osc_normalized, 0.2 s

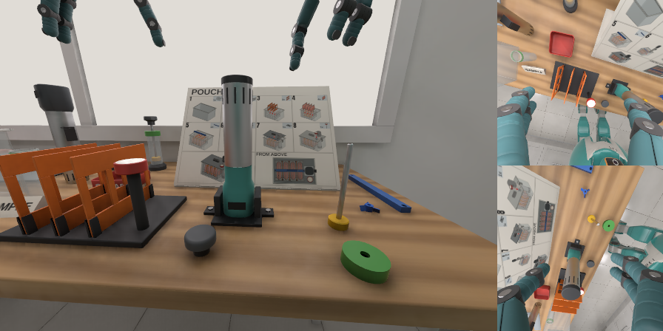R 449 -161 272, -3 16 -99, -99 -10 2, 90, tips 0 -54 146, 12 53 147, -12 53 147. L 545 155 307, 0 0 -100, 0 -100 0, 126, tips 0 75 145, 12 -74 147, -12 -74 147. Base. Camera 189 -16 167, 95 -17 -26, -17 -98 0

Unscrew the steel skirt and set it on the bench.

[-0.018, 0.108, 0.017, -0.104, -0.024, 0.142, -0.43, 0.000, 0.000, 0.000, 0.000, 0.000, 0.000, 0.000, 0.000, 0.000, 0.000, 0.000, 0.000, 0.000, 0.000, 0.000, -1.00, 0.000, 0.000, 0.000, 0.000, 0.000, 0.000, 0.000, 0.000, 0.000, 0.000, 0.000, 0.000]
